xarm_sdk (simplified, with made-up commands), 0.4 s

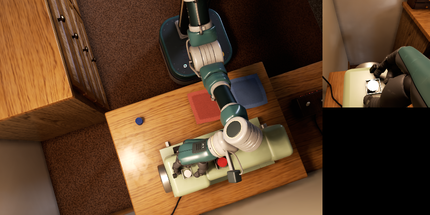R 638 -344 285, 48 -25 -84, -44 -90 1, 23, tips 15 19 124, 15 72 125, 6 43 73, -10 41 65, -21 39 59. Camera 552 -387 1120, -14 4 -99, 32 95 -1
arm.set_servo_cartesian([637.8, -344.3, 285.3, 179.0, -32.7, -25.6])
arm.set_gripper_position(208)
arm.move_thumb(15.0, 19.1, 124.3)
arm.move_index(15.0, 71.9, 124.8)
arm.move_middle(6.5, 43.4, 73.1)
arm.move_ring(-9.6, 40.7, 65.3)
arm.move_little(-21.1, 39.2, 58.8)

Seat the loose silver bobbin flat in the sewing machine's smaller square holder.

arm.set_servo_cartesian([630.2, -341.5, 316.1, 179.0, -32.7, -25.6])
arm.set_gripper_position(180)
arm.move_thumb(14.9, 22.9, 124.3)
arm.move_index(15.1, 72.3, 125.4)
arm.move_middle(6.5, 43.4, 74.4)
arm.move_ring(-9.7, 40.8, 65.4)
arm.move_little(-21.1, 39.2, 59.6)
